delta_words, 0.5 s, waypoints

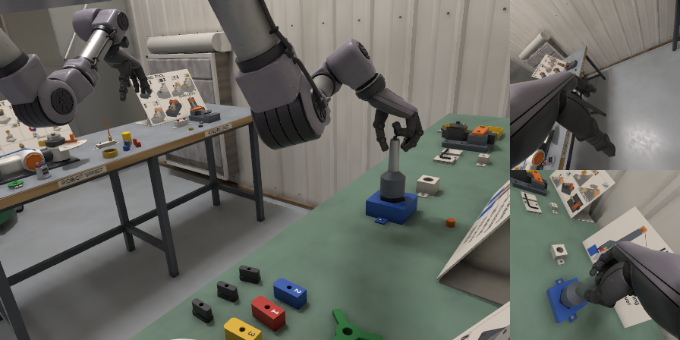R 298 282 826, 0 100 -1, 100 0 -8, 28, tips 15 25 125, 22 69 125, 5 69 125, -11 40 66, -27 38 60. L -375 162 1136, 0 100 0, -29 0 -96, 96, tips 15 12 123, 26 -105 124, 5 -106 125, -16 -106 122, -40 -102 103. Base. Camera 455, -3 36 93, 100 8 0

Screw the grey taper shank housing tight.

R left 1 near 1 ccw 60 open 1t500500500i500500500m500500500r500500500l500500500 L right 0 tipaway 0
